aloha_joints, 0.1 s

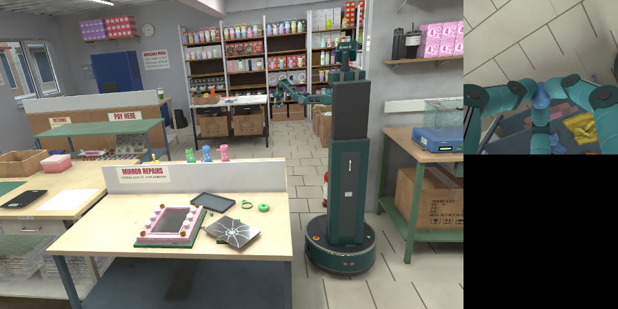R joints -39 75 48 -10 -74 -168, 629 412 289, 15 9 -98, -89 -42 -18, 10, tips 0 -13 151, 11 6 151, -12 7 151. Torso joints 656. Base. Camera -1985 546 827, 93 11 -35, 9 -99 -9
[-0.678, 1.317, 0.842, -0.177, -1.299, -2.928, 0.07, 0.000, -0.013, 0.151, 0.011, 0.006, 0.151, -0.012, 0.007, 0.151, 0.656, 0.000, 0.000, 0.000]

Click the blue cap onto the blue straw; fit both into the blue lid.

[-0.680, 1.312, 0.858, -0.180, -1.308, -2.929, 0.25, -0.001, 0.015, 0.133, -0.030, -0.011, 0.112, 0.029, -0.015, 0.106, 0.656, 0.003, 0.000, 0.000]
